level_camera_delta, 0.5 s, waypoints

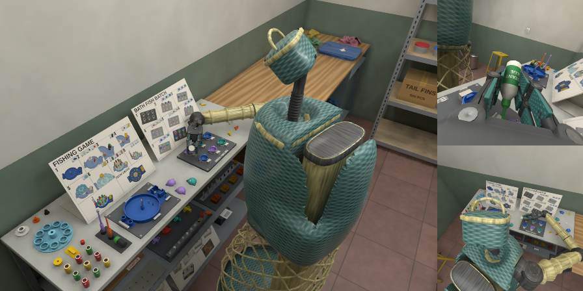R -100 1049 1333, -5 9 -99, -100 1 5, 29. Camera 1137, 2 61 79, 100 -3 0

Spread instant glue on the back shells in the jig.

R531499573499500500472
